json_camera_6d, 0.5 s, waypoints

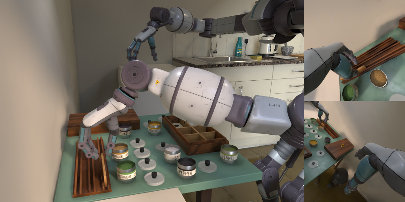R -41 -221 1293, 0 96 27, -83 16 -54, 119, tips 21 -14 152, 30 130 154, 6 130 155. L -151 149 739, 1 96 28, 97 -8 24, 17, tips 21 -39 153, 34 -77 155, 9 -77 155. Base. Camera 1196, -1 -96 -28
{"right": {"position": [-0.041, -0.221, 1.293], "rotation": [0.563, 0.223, -0.796, -0.826, 0.156, -0.541], "gripper": 0.119, "thumb": [0.021, -0.014, 0.152], "index": [0.030, 0.130, 0.154], "middle": [0.006, 0.130, 0.155]}, "left": {"position": [-0.151, 0.149, 0.739], "rotation": [-0.252, -0.269, 0.930, 0.968, -0.081, 0.238], "gripper": 0.017, "thumb": [0.021, -0.039, 0.153], "index": [0.034, -0.077, 0.155], "middle": [0.009, -0.077, 0.155]}, "base": [0.000, 0.000, 0.000]}

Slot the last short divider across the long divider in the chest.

{"right": {"position": [-0.040, -0.221, 1.293], "rotation": [0.563, 0.222, -0.796, -0.826, 0.156, -0.541], "gripper": 0.119, "thumb": [0.021, -0.014, 0.152], "index": [0.030, 0.130, 0.154], "middle": [0.006, 0.130, 0.155]}, "left": {"position": [-0.150, 0.156, 0.741], "rotation": [-0.252, -0.264, 0.931, 0.968, -0.071, 0.241], "gripper": 0.018, "thumb": [0.021, -0.038, 0.153], "index": [0.034, -0.077, 0.155], "middle": [0.009, -0.077, 0.154]}, "base": [0.000, 0.000, 0.000]}
